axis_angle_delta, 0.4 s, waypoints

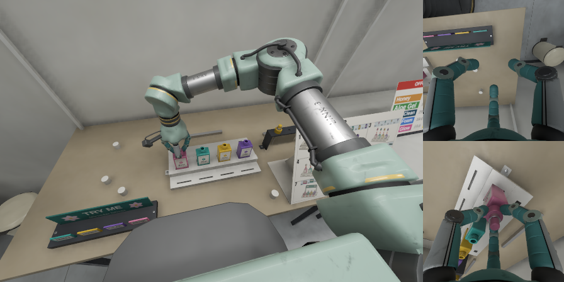R 470 34 950, 0 0 -100, 100 2 0, 23, tips 0 -18 146, 18 11 146, -16 11 146. L 335 461 1099, -1 0 -100, -42 91 0, 58, tips 0 37 147, 32 -18 146, -33 -18 147. Base. Head -12 48. Camera 103 -13 1394, 66 -14 -74, -21 -98 0

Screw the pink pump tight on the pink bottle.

right position: 0.0 0.1 -0.1; rotation: 0.00 0.00 -1.00 32.3; gripper: 0.8; thumb: 0.0 1.8 -0.9; index: -2.3 -1.4 -1.4; middle: 2.2 -1.4 -1.4
left position: 0.0 0.0 0.0; gripper: 5.8; thumb: 0.0 0.0 -0.1; index: 0.1 0.1 0.0; middle: -0.1 0.0 0.0
base: 0.0 0.0 0.0
